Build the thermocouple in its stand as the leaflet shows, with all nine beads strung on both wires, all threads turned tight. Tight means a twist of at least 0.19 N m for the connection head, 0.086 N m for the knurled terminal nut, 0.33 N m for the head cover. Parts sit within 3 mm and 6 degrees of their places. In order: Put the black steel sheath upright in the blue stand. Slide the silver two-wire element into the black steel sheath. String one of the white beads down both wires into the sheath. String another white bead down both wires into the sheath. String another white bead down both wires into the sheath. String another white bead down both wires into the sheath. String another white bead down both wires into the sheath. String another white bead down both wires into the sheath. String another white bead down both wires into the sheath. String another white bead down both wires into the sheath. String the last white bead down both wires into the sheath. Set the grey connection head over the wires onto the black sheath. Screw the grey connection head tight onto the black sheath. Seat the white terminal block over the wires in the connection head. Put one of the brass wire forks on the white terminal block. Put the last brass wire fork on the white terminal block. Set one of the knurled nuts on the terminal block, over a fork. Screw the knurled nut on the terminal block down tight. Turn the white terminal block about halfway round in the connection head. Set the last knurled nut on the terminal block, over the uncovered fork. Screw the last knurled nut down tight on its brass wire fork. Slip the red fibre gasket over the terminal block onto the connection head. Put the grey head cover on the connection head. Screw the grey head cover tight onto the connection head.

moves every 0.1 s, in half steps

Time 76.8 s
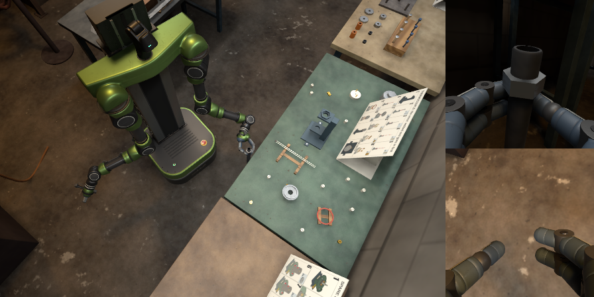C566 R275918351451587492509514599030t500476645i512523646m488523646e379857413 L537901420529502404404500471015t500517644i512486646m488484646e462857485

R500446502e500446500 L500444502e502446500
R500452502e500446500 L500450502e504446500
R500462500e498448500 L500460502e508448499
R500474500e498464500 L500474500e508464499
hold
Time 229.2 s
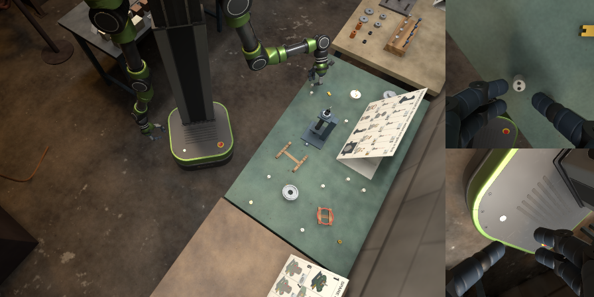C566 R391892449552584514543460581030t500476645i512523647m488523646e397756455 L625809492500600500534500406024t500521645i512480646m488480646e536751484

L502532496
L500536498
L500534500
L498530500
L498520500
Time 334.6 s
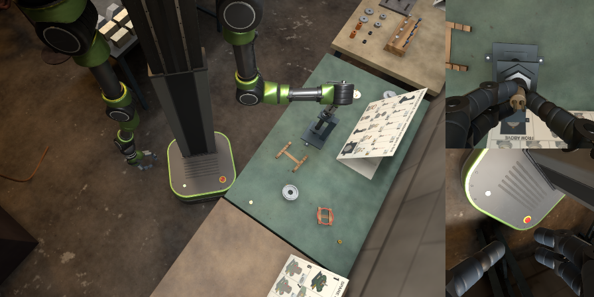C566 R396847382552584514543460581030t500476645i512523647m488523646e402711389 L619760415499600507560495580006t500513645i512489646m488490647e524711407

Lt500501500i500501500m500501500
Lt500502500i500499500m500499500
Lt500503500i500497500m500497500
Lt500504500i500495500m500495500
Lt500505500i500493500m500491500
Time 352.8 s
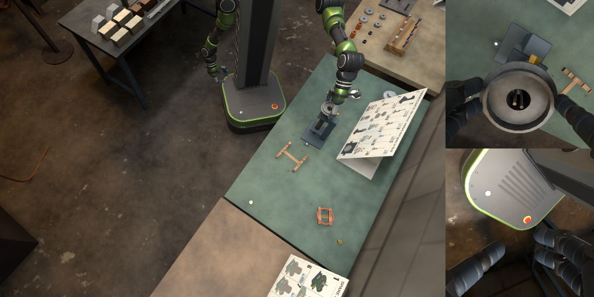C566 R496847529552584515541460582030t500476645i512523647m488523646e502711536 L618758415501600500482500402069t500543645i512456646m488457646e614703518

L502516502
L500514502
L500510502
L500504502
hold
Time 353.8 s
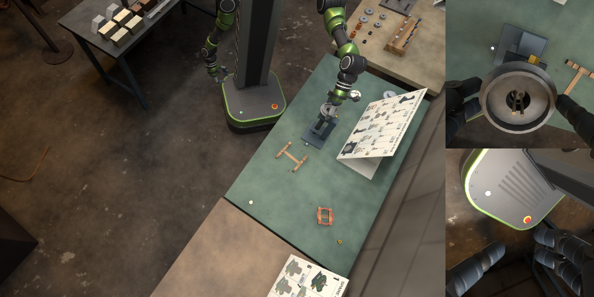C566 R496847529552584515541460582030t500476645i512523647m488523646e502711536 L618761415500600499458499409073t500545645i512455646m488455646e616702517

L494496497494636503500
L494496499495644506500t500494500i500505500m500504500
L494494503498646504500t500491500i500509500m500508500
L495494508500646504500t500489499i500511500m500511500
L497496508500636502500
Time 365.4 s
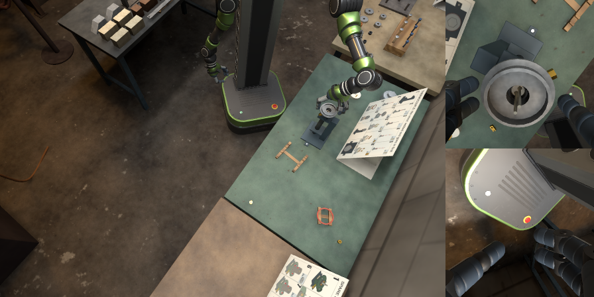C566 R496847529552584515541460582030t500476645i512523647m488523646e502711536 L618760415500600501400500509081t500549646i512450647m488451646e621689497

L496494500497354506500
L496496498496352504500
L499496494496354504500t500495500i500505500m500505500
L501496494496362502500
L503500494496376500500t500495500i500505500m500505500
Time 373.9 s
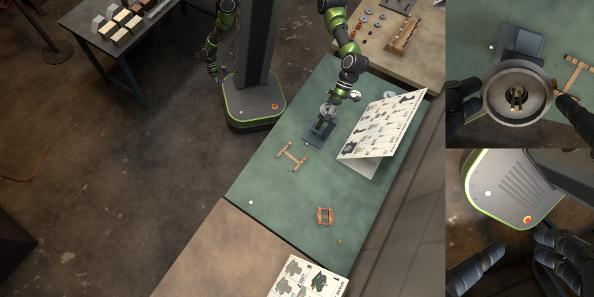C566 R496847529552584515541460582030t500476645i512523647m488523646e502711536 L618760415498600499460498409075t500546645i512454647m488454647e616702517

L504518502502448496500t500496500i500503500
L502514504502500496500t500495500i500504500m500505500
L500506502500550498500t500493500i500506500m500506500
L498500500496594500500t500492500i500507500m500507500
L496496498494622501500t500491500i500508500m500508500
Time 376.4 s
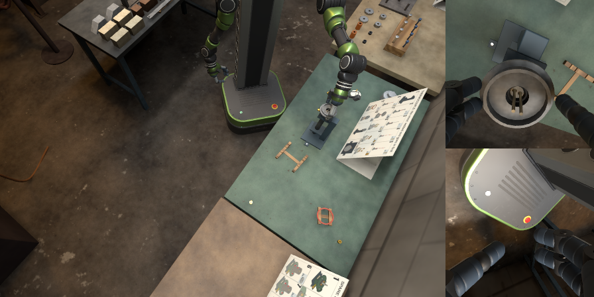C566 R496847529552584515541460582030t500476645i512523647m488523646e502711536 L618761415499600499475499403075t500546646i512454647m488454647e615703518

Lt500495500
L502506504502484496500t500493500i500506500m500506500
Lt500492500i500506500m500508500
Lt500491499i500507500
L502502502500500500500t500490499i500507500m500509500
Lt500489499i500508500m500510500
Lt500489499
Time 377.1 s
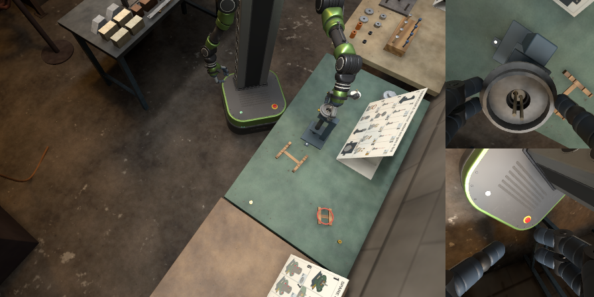C566 R496847529552584515541460582030t500476645i512523647m488523646e502711536 L618762415500600500486500401071t500544645i512456647m488455647e614703518

L500502502500518500500t500490499
L500502502498546502500t500491499i500507499m500508499
L498500500496580502500t500492500i500506500
L496498498492612503500t500493500m500507500
L494496497492632503500i500505500m500506500
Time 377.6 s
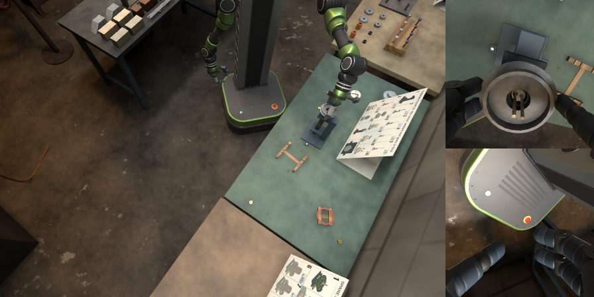C566 R496847529552584515541460582030t500476645i512523647m488523646e502711536 L618762415500600500460500409071t500544645i512456647m488455646e616702516

L494496499494644503500t500494500i500505500
L494496503496648504500m500507500
L495496506498650504500t500494500i500506500m500508500
L495496510500644504500t500493500
L497498510502634502500
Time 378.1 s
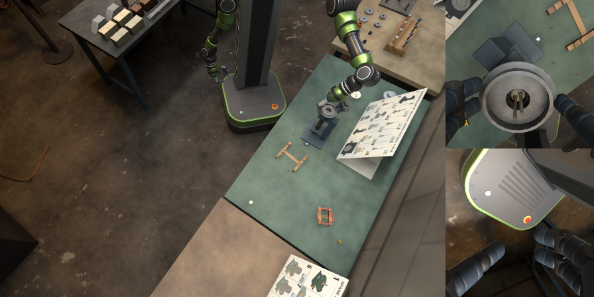C566 R496847529552584515541460582030t500476645i512523647m488523646e502711536 L618762415498600498400498496071t500544646i512455647m488455646e621692501

L499494508502608500500t500497500i500503500m500504500
L501488506502578498500t500501500i500499500m500499500
L502488504502534496500t500502500i500498500m500498500
L502492502500488498500t500503500i500497500m500497500
L500496502500440500500t500504500i500496500m500496500
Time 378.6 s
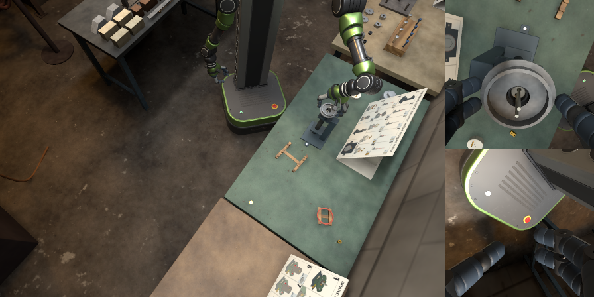C566 R496847529552584515541460582030t500476645i512523647m488523646e502711536 L618761415499600500410499544074t500545646i512454647m488453646e621683491

L498496504502398502500t500505500i500497500m500497500
L496494504502370504500
L496494502501358506500
L496494498497354506500
L498496496495352506500t500499500i500501500m500501500
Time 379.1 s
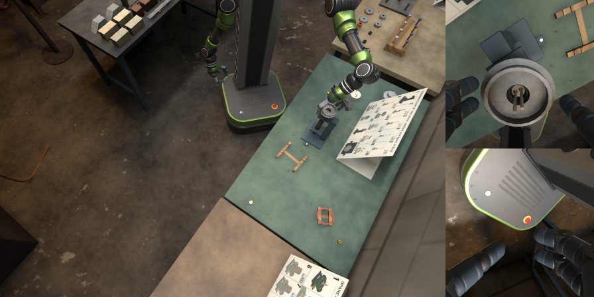C566 R496847529552584515541460582030t500476645i512523647m488523646e502711536 L618760415498600501409498459082t500550646i512451647m488450646e620696507

L499496494496358504500t500496500i500505500m500505500
L501496494496366502500
L502502496498388498500t500496500i500505500m500505500
L502514500500418496500i500502500m500502500
L502518504502464496500t500495500i500504500m500505500
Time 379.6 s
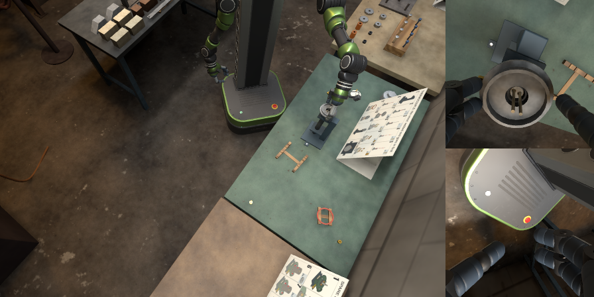C566 R496847529552584515541460582030t500476645i512523647m488523646e502711536 L618761414498600498475498403074t500546646i512454647m488454646e615703518

L502512504502514496500
L500508502500564498500t500494499i500507500m500507500
L498504498494604499500t500492499i500508500m500508500
L496502498492630501500t500491499i500509500m500508500
L496500500492644503500t500491499i500510500m500509500
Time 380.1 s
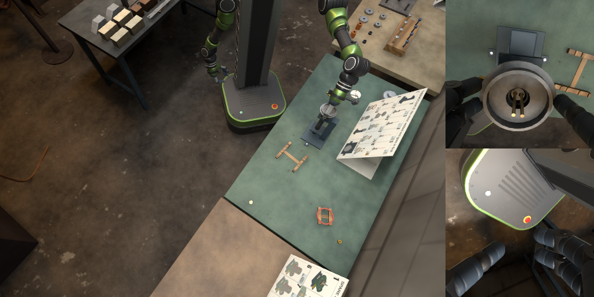C566 R496847529552584515541460582030t500476645i512523647m488523646e502711536 L618761415500600499438499422071t500543645i512455646m488455646e617701514

L496500504495650506500
L495500506497652506500t500493500i500509501m500508500
L495500508500646504500t500495500i500507500m500507500
L495502510502636502500t500496500m500506500
L497500510502612500500t500498500i500503500m500503500
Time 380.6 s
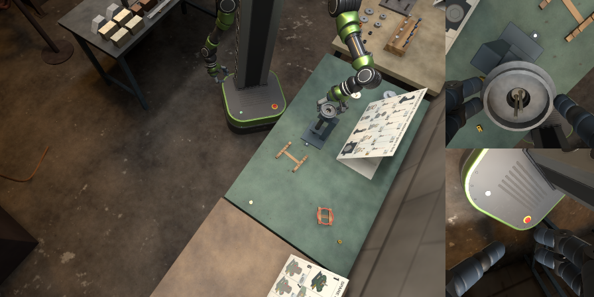C566 R496847529552584515541460582030t500476645i512523647m488523646e502711536 L618761415499600499401499513071t500544645i512455646m488456646e622689497

L499494506502582498500t500499500i500499500m500500501
L502490504502540498500t500501500i500498500m500498500
L502492504502496498500t500502500i500497500m500497500
L502494504502448500500t500504500i500496500m500496500
L497496506502404504500t500506500i500496500
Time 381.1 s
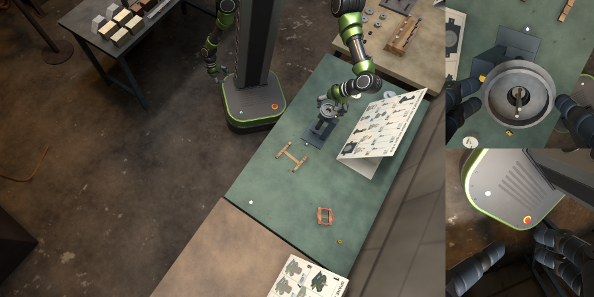C566 R496847529552584515541460582030t500476645i512523647m488523646e502711536 L618761415500600500406500534076t500546645i512452646m488452647e621685492

L496494504501374506500i500498500m500498500
L496494502499358506500
L496494498497354506500
L496496496496352504500i500500501
L499496494496358504500t500494501i500506501m500505500
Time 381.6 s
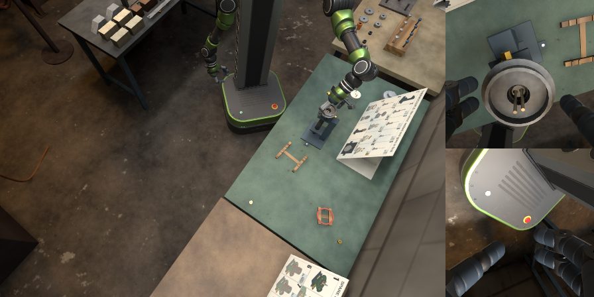C566 R496847529552584515541460582030t500476645i512523647m488523646e502711536 L618760415498600500419498442083t500550645i512450646m488451647e619698510

L501498494496366502500
L502504496498386500500t500495500i500505500
L502514500500414496500t500500499i500500499m500501500
L502518504502458496500t500496500i500504500m500504500
L502512504502510496500t500496500
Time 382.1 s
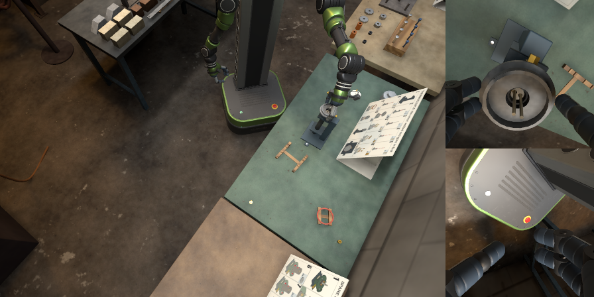C566 R496847529552584515541460582030t500476645i512523647m488523646e502711536 L618762415499600499480498402074t500545645i512454646m488454647e615703518

L500504502500560498500t500493500i500507500m500507500
L498496500496600500500t500492500i500507500m500507500
L496494498492626501500t500491499i500508500m500508500
L496494500492642503500t500490499i500509500
L496494502496648504500t500489499i500510500m500509500
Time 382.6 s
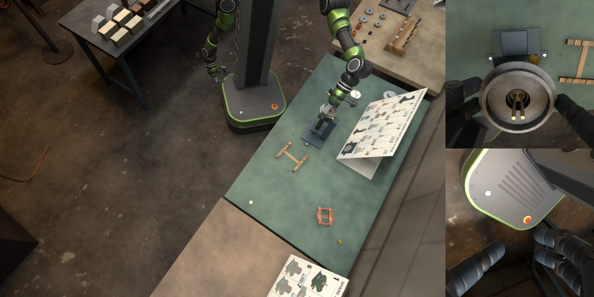C566 R496847529552584515541460582030t500476645i512523647m488523646e502711536 L618762415499600499431498427071t500543645i512455647m488456647e618700512

L495494506498650504500t500489499i500511499m500510499
L495494508500644502500t500490499i500510499
L497496510502634502500t500491499i500509499m500509499
L497494508502614500500t500495500i500505500m500505500
L499488506502584498500t500499500i500501500m500500501
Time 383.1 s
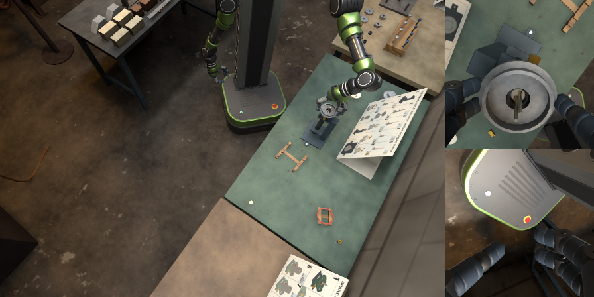C566 R496847529552584515541460582030t500476645i512523647m488523646e502711536 L618762415498600499404498528071t500543645i512455646m488456646e622686494

L502486504502544496500t500501500i500499500m500498500
L502488502500498496500t500503500i500498500m500498500
L502492502500450498500t500504500i500497500m500497500
L498496504502406502500t500506500i500496500m500496500
L496496504501374506500i500498500m500497500
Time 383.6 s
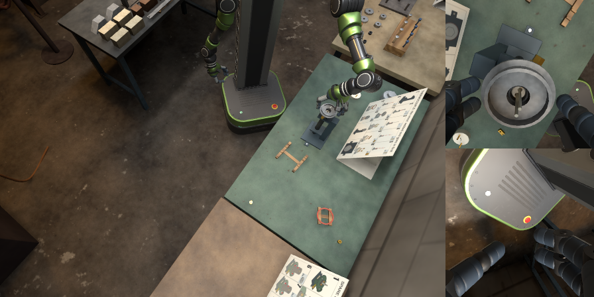C566 R496847529552584515541460582030t500476645i512523647m488523646e502711536 L618761415500600500402500522079t500547645i512451647m488452647e621687495

L496496502501358506500m500499500
L496494500499354506500
L498494496498352504500
L499496494496356504500t500495500i500505500m500504500
L501498494494364501500
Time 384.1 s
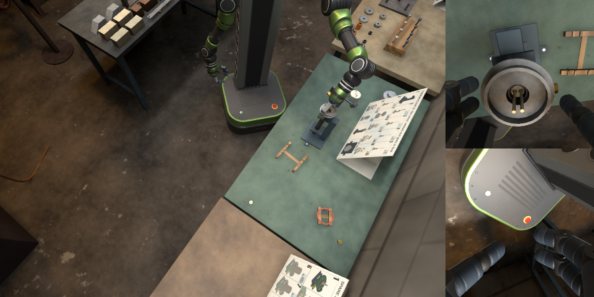C566 R496847529552584515541460582030t500476645i512523647m488523646e502711536 L618760415497600500431498427081t500550645i512451646m488451647e618700513

L502502496496384500500t500495500i500505500m500504500
L504510502500412496500t500497500i500501500m500504500
L504514504504442496500t500495500i500504500
L502512504504468496500t500495500i500505500m500504500
Lt500493500i500507500m500506500
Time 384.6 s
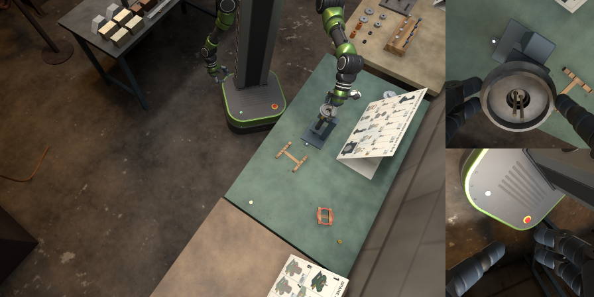C566 R496847529552584515541460582030t500476645i512523647m488523646e502711536 L618762415499600499485499401072t500544645i512455646m488454647e614703518

Lt500492500i500507500m500507500
Lt500491499i500508500m500508500
Lt500490499i500509500m500509500
L500502504500504498500t500489499i500510500
L500502502500524498500t500490499
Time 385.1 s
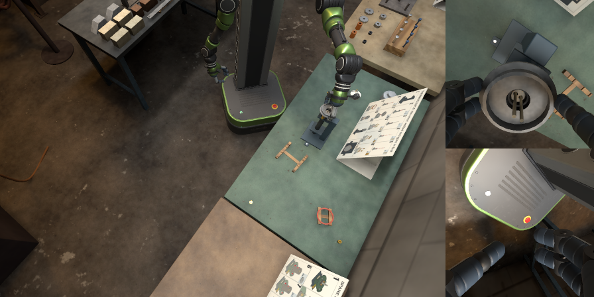C566 R496847529552584515541460582030t500476645i512523647m488523646e502711536 L618762415500600500486500401071t500543645i512456646m488455647e614703518

L500500502498552498500t500491500i500508500
L498498500496588500500t500492500i500507500m500507500
L496498498494616501500t500493500
L494496499494636503500i500506500m500506500
L494496501496644504500i500507500
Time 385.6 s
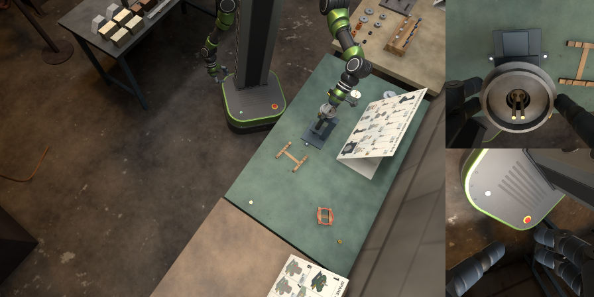C566 R496847529552584515541460582030t500476645i512523647m488523646e502711536 L618762415500600498425499433071t500543646i512456647m488455647e617700514

L493496505498648504500t500492499m500507499
L493496507500650504500
L495496510502642504500
L497498510504628502500t500493500i500507500m500507500
L499494508504600498500t500498500i500503500m500503500
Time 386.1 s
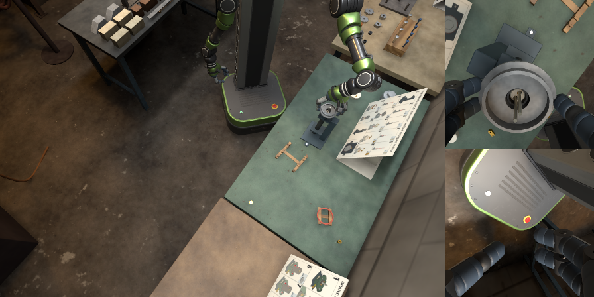C566 R496847529552584515541460582030t500476645i512523647m488523646e502711536 L618762415498600499402499519071t500543645i512455647m488455646e622688496

L501488506502570496500t500501500i500499500m500500501
L502488504500524496500t500502500i500499500m500498500
L502492502500480498500t500504500i500498500m500497500
L500496504500430500500t500505500i500496500m500496500
L498496504502390502500t500506500m500497500
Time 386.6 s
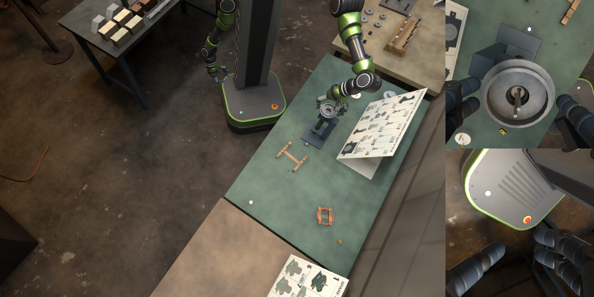C566 R496847529552584515541460582030t500476645i512523647m488523646e502711536 L618761415500600500405500532078t500547645i512452647m488451647e621685493

L498494504499366506500i500498500m500499500
L496494500497356506500
L496494498495354506500
L497496494496354504500t500497500i500502500m500502500
L499496494496360504500t500495500i500505500m500505500
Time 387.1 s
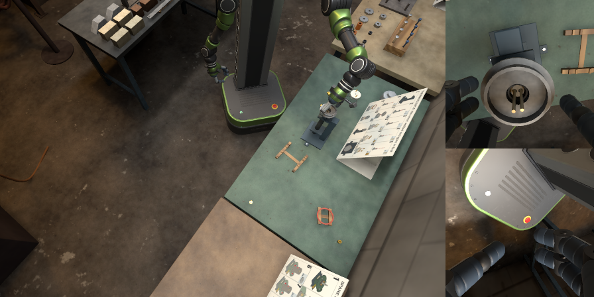C566 R496847529552584515541460582030t500476645i512523647m488523646e502711536 L618760415498600500422498437083t500550645i512450647m488450647e618699511

L501498494496368500500t500495500
L504506496496394498500t500495500i500505500m500505500
L504516500500424496500t500498500i500501500m500501500
L504516504502476496500t500495500i500504500m500504500
L502510504502524496500t500495500i500505500
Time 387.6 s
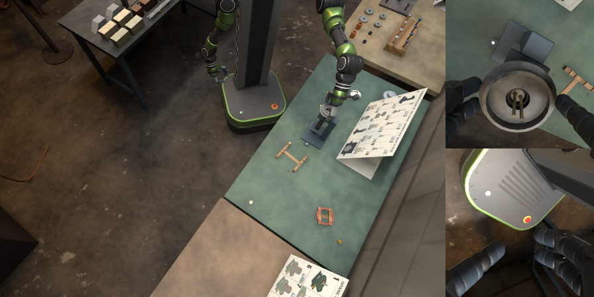C566 R496847529552584515541460582030t500476645i512523647m488523646e502711536 L618762415499600499479499402073t500545645i512454647m488454647e614703518

L500502502498574498500t500492500i500507500m500506500
L498496498494610499500t500491500i500507500m500507500
L496494498494632501500t500490499i500508500m500507500
L496494502496644504500t500490499i500509500m500508500
L496494504498648504500t500489499i500510500m500509500
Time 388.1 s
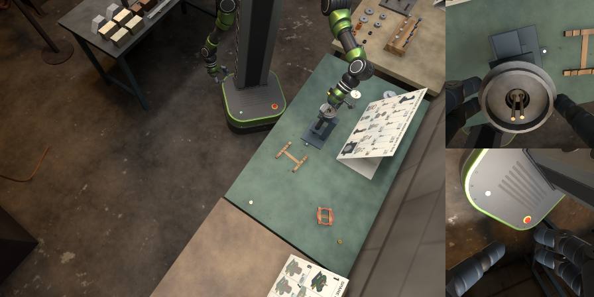C566 R496847529552584515541460582030t500476645i512523647m488523646e502711536 L618762415500600498420499440071t500543645i512455647m488455647e618699511

L495494508500650504500t500490499
L495494510502642504500t500491499i500509499
L497496510504632502500t500492500i500508500m500507500
L499492508504604498500t500497500i500504500m500503500
L502486504502574496500t500501500i500500501m500499500
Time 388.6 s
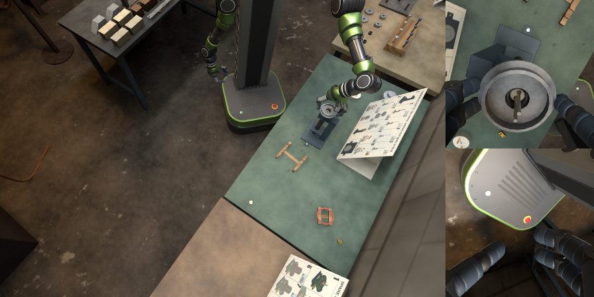C566 R496847529552584515541460582030t500476645i512523647m488523646e502711536 L618762415499600500407499537072t500543646i512454647m488455647e622685493

L502486504500528496500t500502500i500499500m500498500
L502490502500484498500t500503500i500498500m500497500
L500496504500436500500t500504500i500496500m500496500
L498496504502394504500t500506500m500497500
L496494502499368506500i500499500
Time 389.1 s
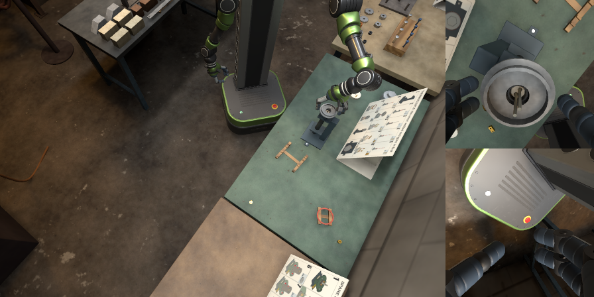C566 R496847529552584515541460582030t500476645i512523647m488523646e502711536 L618761415500600501400500507081t500549645i512450647m488451647e621688496

L496494502499356506500
L496496498497354506500
L498496496496352504500t500498500m500501500
L499496494494358501500t500495500i500504500m500504500
L501496494494368499500
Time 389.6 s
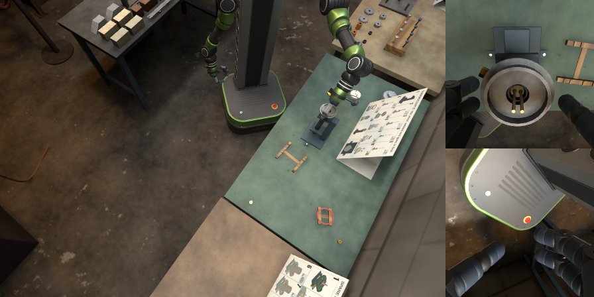C566 R496847529552584515541460582030t500476645i512523647m488523646e502711536 L618760415498600499443498418078t500548645i512452647m488452647e617701514

L502504496496392498500t500495500m500505500
L504512502502420496500i500504500m500504500
L504516504504450496500t500496500i500502500m500502500
Lt500495500i500504500m500504500
Lt500492500i500505500m500506500
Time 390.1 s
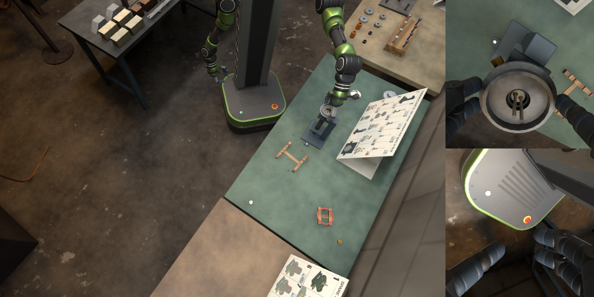C566 R496847529552584515541460582030t500476645i512523647m488523646e502711536 L618762415500600500485500401073t500544645i512454647m488454647e614703518

Lt500491499i500506499m500508499
Lt500491499i500507499m500509499
Lt500490499i500508500m500510500
L500500504500504500500t500489499i500508500m500510500
L500500504500520500500t500488499i500509500
L500498504498540502500t500487499m500511500
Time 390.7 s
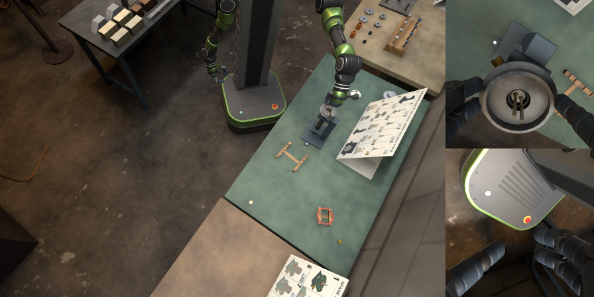C566 R496847529552584515541460582030t500476645i512523647m488523646e502711536 L618762415501600500483500401071t500543645i512456647m488455647e614703518

L500498502498568502500t500486498i500510499m500511499
L498496500496588502500t500485498i500511499m500512499
L498496500496600502500t500484498m500513499
L498496502496602502500
L498496504498604502500
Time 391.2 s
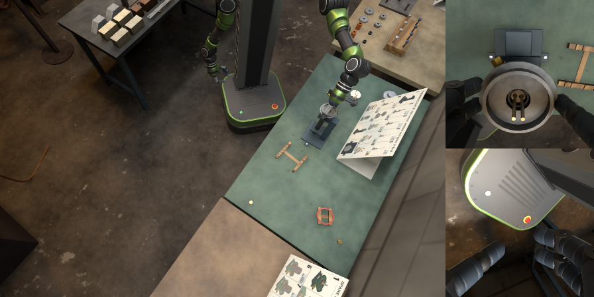C566 R496847529552584515541460582030t500476645i512523647m488523646e502711536 L618762415500600499431499427070t500543645i512456647m488456647e618700514

L498496504500600502500
L500498504502590500500
L502500504502570498500
L502500504502544498500
hold
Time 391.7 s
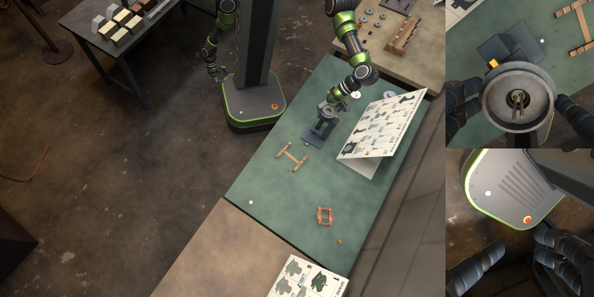C566 R496847529552584515541460582030t500476645i512523647m488523646e502711536 L618762415500600500403500476070t500543645i512456647m488456647e620694504

L501498506500510500500
L502498504
hold
Lt500485498m500511499
Lt500493500i500505500m500505500
Lt500501500i500499500m500499500
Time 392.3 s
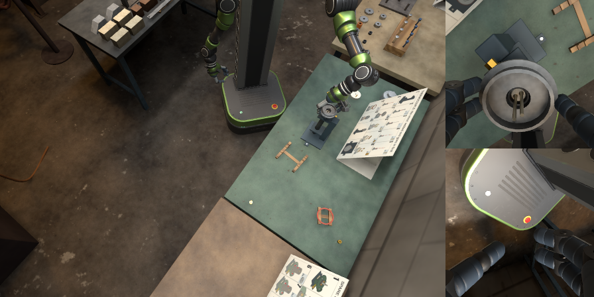C566 R496847529552584515541460582030t500476645i512523647m488523646e502711536 L618762415500600500402500480073t500545645i512455646m488455647e620694503

Lt500502500i500498500m500498500
Lt500503500i500497500m500497500
Lt500503500i500496500m500496500
Lt500505500m500496500
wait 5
L500492500500484500500
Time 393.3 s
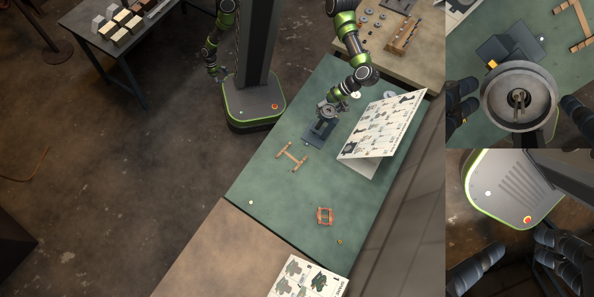C566 R496847529552584515541460582030t500476645i512523647m488523646e502711536 L618762415500600500402500480083t500551645i512451647m488451647e621694503

L498486498500464502500
L498486498500438502500
L498490500500416504500
L498492500498404504500
L498496500498398502500
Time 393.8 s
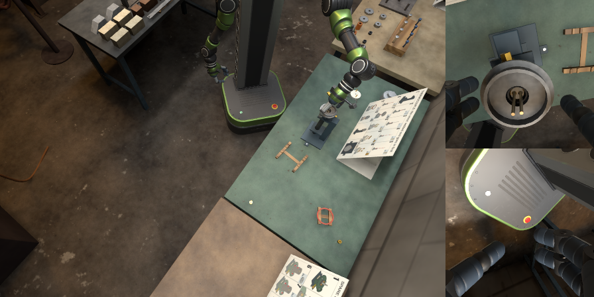C566 R496847529552584515541460582030t500476645i512523647m488523646e502711536 L618760415499600500424499435083t500551645i512451646m488451647e619698510

L498496498498396502500
L500498498498398502500
L500498500500410500500
L502502504502424498500t500495500i500504500m500504500
L502508504502450498500t500494500i500505500m500505500
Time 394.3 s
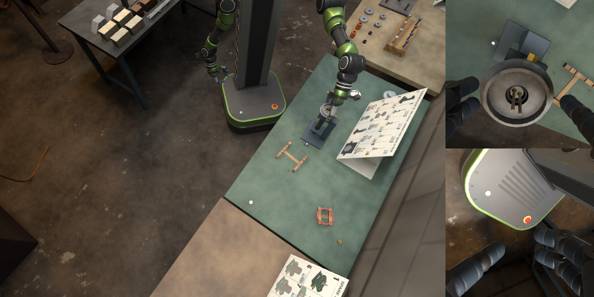C566 R496847529552584515541460582030t500476645i512523647m488523646e502711536 L618761414499600500480500402080t500549645i512452646m488452647e615703518

L502512504t500494500i500505500m500505500
Lt500494500i500505500m500505500
Lt500494500i500501500m500501500
Lt500496500i500503500m500503500
Lt500488499i500509500m500510500
Lt500480497i500516499m500516499
L500500502500502500500t500478496i500518498m500518498
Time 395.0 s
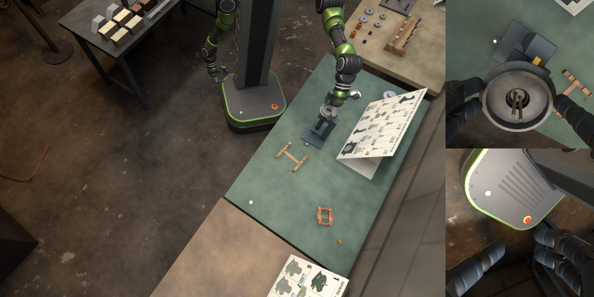C566 R496847529552584515541460582030t500476645i512523647m488523646e502711536 L618762415499600500487500401071t500543645i512455646m488455647e614703518

L500500502500514500500t500477496i500519498m500519498
L500500502500530500500
L498500502498552500500m500519498
L500500500496568500500
L504500500498570500500
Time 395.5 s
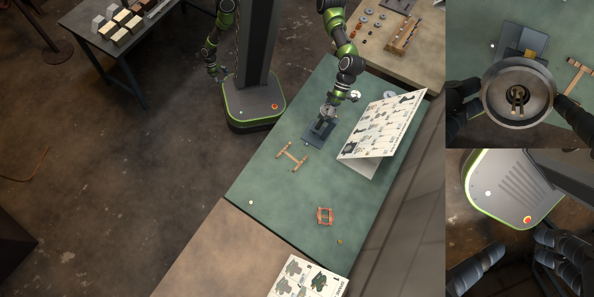C566 R495847529552584515541460582030t500476645i512523647m488523646e502711536 L617762415500600500460500409069t500542645i512454646m488457646e615702517

L506500499500564500500
L504500500500544500500
hold
L504500500500512500500
hold
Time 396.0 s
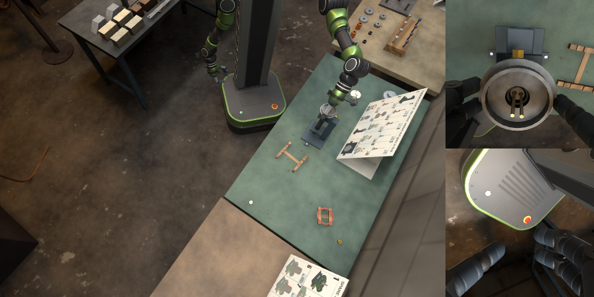C566 R496847529552584515541460582030t500476645i512523647m488523646e502711536 L618762415500600500440500420069t500542645i512455646m488456646e617701514

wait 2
Lt500489499i500511499m500509499
Lt500499500i500500501m500500501
Lt500501500i500498500m500498500
Lt500503500i500497500m500497500
L504498500t500503500i500497500m500497500
